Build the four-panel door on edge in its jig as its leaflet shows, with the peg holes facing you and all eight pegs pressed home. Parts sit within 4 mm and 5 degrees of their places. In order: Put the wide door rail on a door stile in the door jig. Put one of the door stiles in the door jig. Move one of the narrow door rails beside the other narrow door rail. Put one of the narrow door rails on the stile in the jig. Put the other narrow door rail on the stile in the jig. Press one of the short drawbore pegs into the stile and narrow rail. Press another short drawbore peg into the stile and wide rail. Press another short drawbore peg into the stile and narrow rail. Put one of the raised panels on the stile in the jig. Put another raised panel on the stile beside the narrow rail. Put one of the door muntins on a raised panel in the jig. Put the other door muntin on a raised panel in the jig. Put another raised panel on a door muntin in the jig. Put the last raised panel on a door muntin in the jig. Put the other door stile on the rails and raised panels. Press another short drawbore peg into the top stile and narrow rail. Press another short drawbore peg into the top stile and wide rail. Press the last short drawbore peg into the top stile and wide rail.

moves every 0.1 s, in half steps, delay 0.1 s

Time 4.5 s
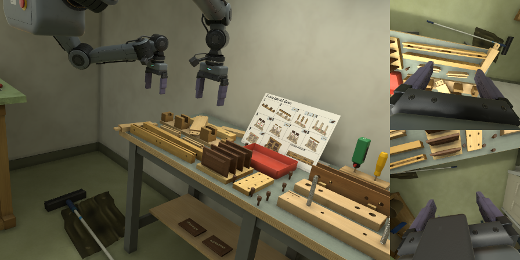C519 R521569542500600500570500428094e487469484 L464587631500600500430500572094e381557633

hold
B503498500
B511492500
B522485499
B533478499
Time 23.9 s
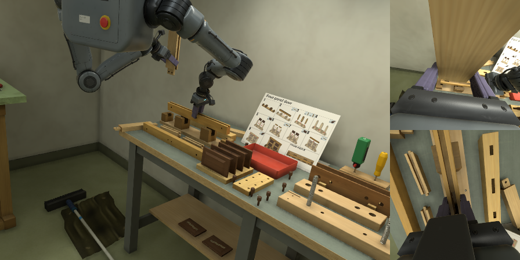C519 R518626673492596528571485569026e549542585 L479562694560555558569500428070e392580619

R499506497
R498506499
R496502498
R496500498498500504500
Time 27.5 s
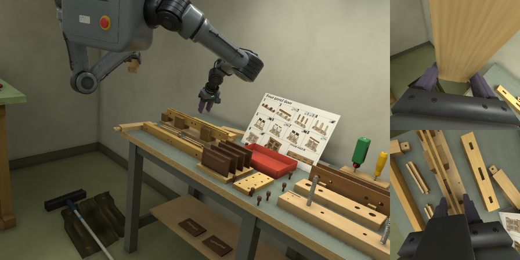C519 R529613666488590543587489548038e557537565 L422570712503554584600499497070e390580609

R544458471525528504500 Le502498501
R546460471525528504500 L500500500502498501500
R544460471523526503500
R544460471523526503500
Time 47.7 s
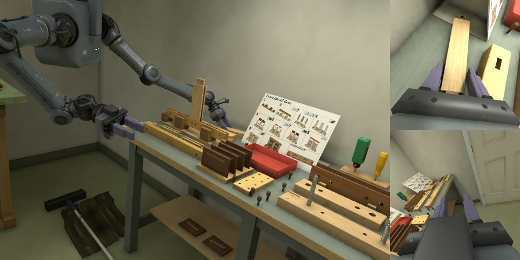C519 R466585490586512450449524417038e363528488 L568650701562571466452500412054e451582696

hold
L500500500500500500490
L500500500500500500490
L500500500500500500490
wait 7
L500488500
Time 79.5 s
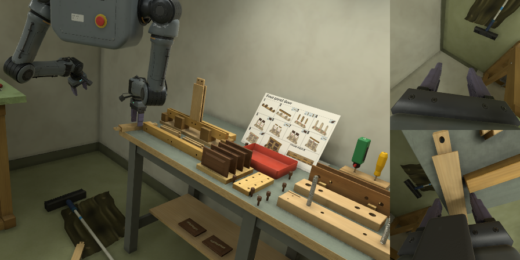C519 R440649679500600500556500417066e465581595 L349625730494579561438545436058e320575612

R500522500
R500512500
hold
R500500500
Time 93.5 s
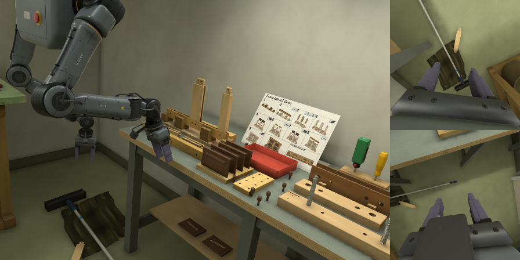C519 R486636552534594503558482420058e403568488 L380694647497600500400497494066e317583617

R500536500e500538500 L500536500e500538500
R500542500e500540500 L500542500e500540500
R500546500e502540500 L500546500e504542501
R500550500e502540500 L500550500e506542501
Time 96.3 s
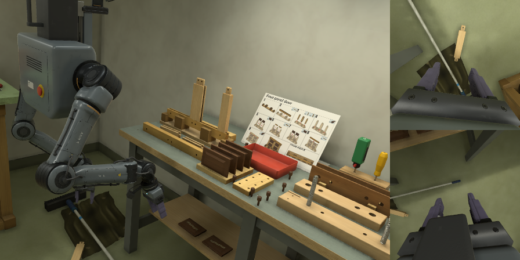C519 R486701552534594503558482420058e403631488 L380759647497600500400497494066e319646617

R500538500e498540500 L500538500e498540500
R500538500e498540500 L500538500e498540500
R500542500e500540500 L500542500e500540500
R500542500e500540500 L500542500e500540500
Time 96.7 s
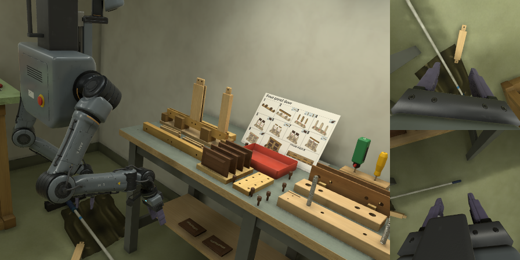C519 R486710552534594503558482420058e403640488 L380768648497600500400497494066e318655617

R500540500e500540500 L500540500e500540500
R500540500e500540500 L500540500e500540500
R500538500e500540500 L500538500e500540500
R500538500e500540500 L500538500e500540500
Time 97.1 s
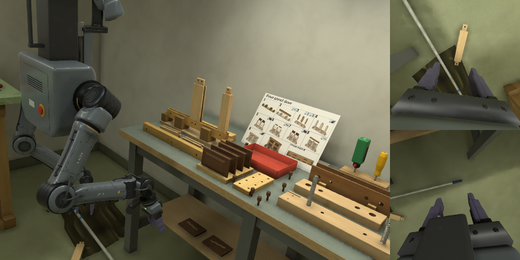C519 R486719552534594503558482420058e403649488 L380776648497600500400497494066e318664617

R500540500e500540500 L500540500e500540500
R500540500e500540500 L500540500e500540500
R500536500e498540500 L500536500e498540500
R500532500e498540500 L500532500e495540497
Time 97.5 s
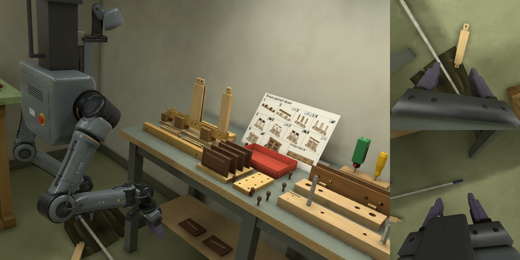C519 R486727552534594503558482420058e403658488 L380785647497600500400497494066e318673617

R500526500e498536500 L500526500e495534497
R500520500e498524500 L500520500e496524499
R500514500e500514500 L500514500e500514500
Re500506500 L500508500e500506500
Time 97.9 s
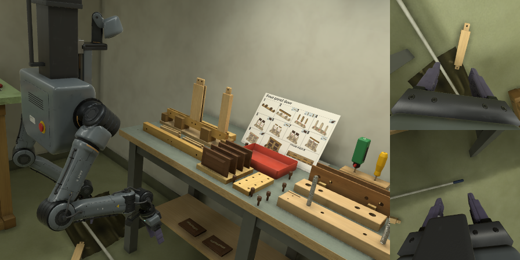C519 R486732552534594503558482420058e403663488 L380789648497600500400497494066e317678616

hold
R500502500
hold
hold
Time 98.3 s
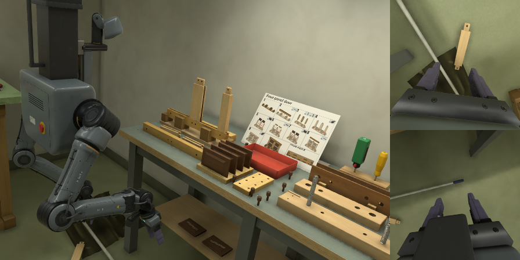C519 R486732552534594503558482420058e403664488 L380790648497600500400497494066e317679617

hold
R500504500 L500504500
R500514500e500514500 L500514500e500514500
R500526500e498528502 L500526500e498528500
R500538500e500538500 L500536500e500538500
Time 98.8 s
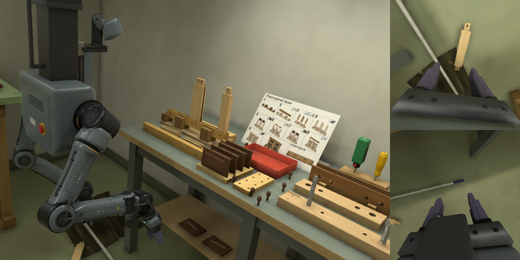C519 R486735552534594503558482420058e403667488 L380793648497600500400497494066e317682617

R500546500e502540500 L500546500e504540501
R500550500e502540500 L500550500e506542501
R500546500e502540500 L500548500e504542501
R500542500e500540500 L500542500e502542500
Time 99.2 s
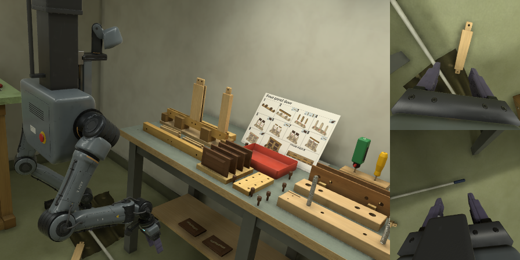C519 R486746552534594503558481420058e403676488 L380804648497600500400497494066e318691617

R500540500e500540500 L500540500e500540500
R500540500e500540500 L500540500e500540500
R500540500e500540500 L500540500e500540500
R500540500e500540500 L500540500e500540500
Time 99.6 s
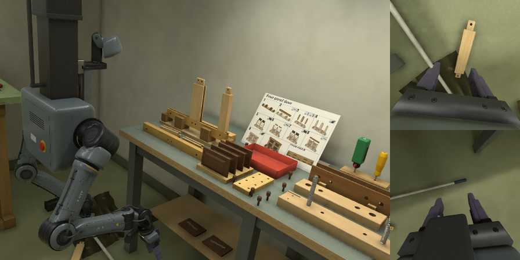C519 R486755552534594503558482420058e403685488 L380813648497600500400497494066e319700617

R500538500e500540500 L500538500e498540500
R500540500e500540500 L500538500e500540500
R500540500e500540500 L500538500e500540500
R500538500e500540500 L500538500e500540500
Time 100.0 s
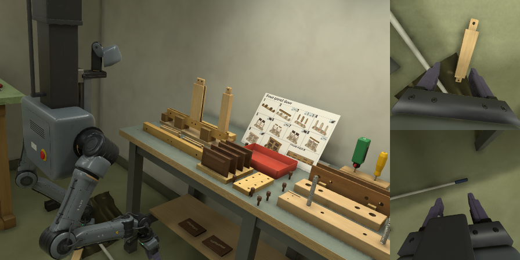C519 R486764552534594503558482420058e404694488 L380821648497600500400497494066e318709617

R500536500e498540500 L500538500e498540500
R500532500e498540500 L500534500e494540499
R500522500e496532499 L500522500e493532496
R500510500e498514500
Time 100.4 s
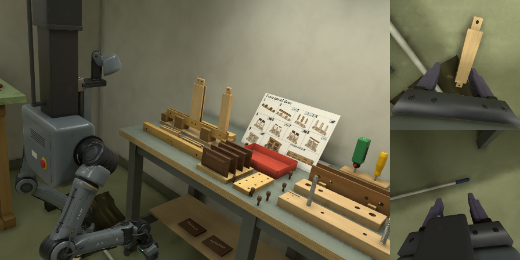C519 R486770552534594503558482420058e403702488 L380828648497600500400497494066e317717616

Re500502500
hold
hold
R500500500
L496504499
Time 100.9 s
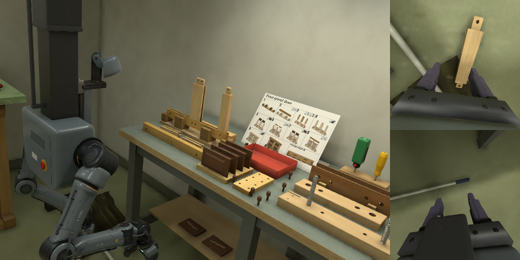C519 R486770552534594503558482420058e403702488 L380828648497600500400497494066e317717616

L480518500500500498500
L461536500501500496500
L449552501
L451562501498500498500
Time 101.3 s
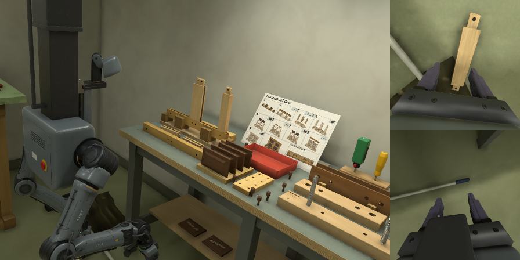C519 R486770552534594503558482420058e403702488 L373836648499600500400499494066e316717617

L473562502
L494556501500500498500
L504546499
L502536498
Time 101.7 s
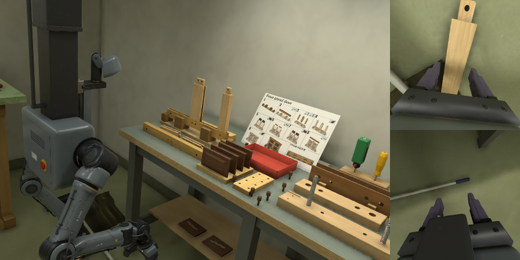C519 R486770552534594503558482420058e403702488 L369848648500600500400500494066e324719621

L498526500
L498520500
hold
L502502500
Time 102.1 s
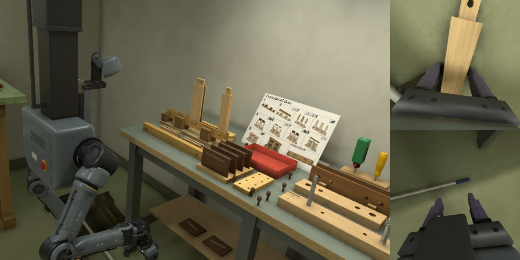C519 R485771552534594503558482420058e403702488 L369853648500600500400500494066e329720623

hold
L498500500500500500460
L498500500500500500460
L498500500500500500460
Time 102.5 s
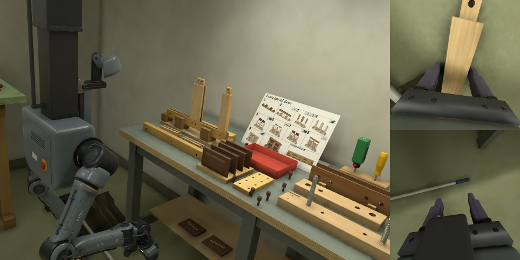C519 R486770552534594503558482420058e403702488 L369853648500600500400500494066e329720623

hold
hold
hold
L500500500500500500460
L500500500500500500460
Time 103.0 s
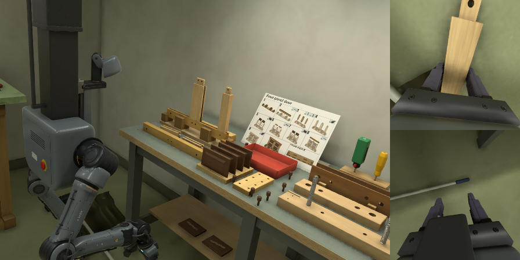C519 R486770552534594503558482420058e403702488 L369853648500600500400500494046e329720623

L500500500500500500490
L500500500500500500490
L500500500500500500490
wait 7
R500498500 L500498502
R500492500e500490500 L500492502e501490506
R500484500e500482500 L500484500e501482506
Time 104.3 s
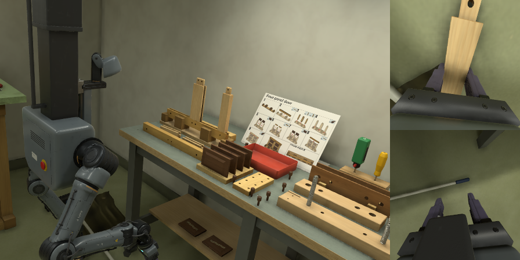C519 R486770552534594503558482420058e403701488 L369852648500600500400500494046e329719623

R500478502e500476500 L500476500e502476502
R500472500e500472500 L502470500e500472498
R500466500e500466500 L500464500e500466500
R500460500e500460500 L500460500e498460500
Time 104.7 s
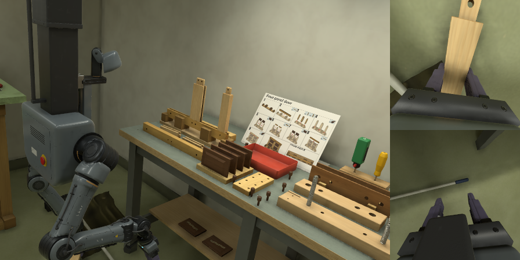C519 R486763552534594503558481420058e403695488 L369845648500600500400500494046e329713623

R500454500e498458500 L500454500e495458497
R500450500e498458502 L500450500e489458494
R500454500e498460502 L500452500e493458496
R500458500e500460500 L500456502e498458500
